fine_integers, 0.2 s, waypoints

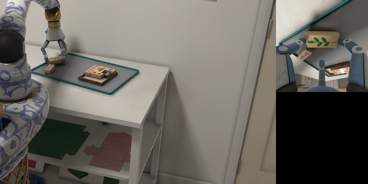R 630 77 827, -13 -16 -98, 35 -93 10, 92, tips 0 -56 147, 47 28 147, -44 25 147. Base. Camera -1056 -677 1562, 88 18 -44, 23 -97 7
62955,7698,82743,29557,5166,-2343,9156,0,-5571,14669,4666,2803,14668,-4441,2546,14667,0,0,0

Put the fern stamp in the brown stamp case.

62690,7281,85014,29640,4782,-2373,7589,0,-5158,14670,4309,2464,14666,-4324,2463,14665,12,-1,5
